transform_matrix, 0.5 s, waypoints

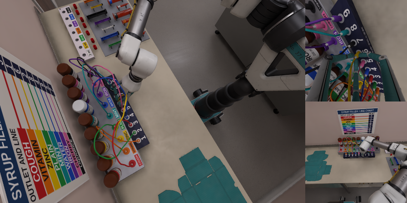R 638 -245 76, 50 2 -87, -47 84 -25, 15, tips 0 -14 199, 13 8 199, -10 5 199. Base. Camera 624 -16 784, -18 -20 -96, -88 48 7
matrix: -0.725 -0.473 0.500 0.638 -0.536 0.844 0.022 -0.245 -0.433 -0.252 -0.866 0.076; gripper: 0.015; thumb: 0.000 -0.014 0.199; index: 0.013 0.008 0.199; middle: -0.010 0.005 0.199
base: 0.000 0.000 0.000

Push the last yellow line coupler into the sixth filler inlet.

matrix: -0.726 -0.473 0.499 0.636 -0.535 0.845 0.023 -0.245 -0.433 -0.251 -0.866 0.078; gripper: 0.031; thumb: 0.000 -0.021 0.199; index: 0.017 0.010 0.199; middle: -0.021 0.012 0.199
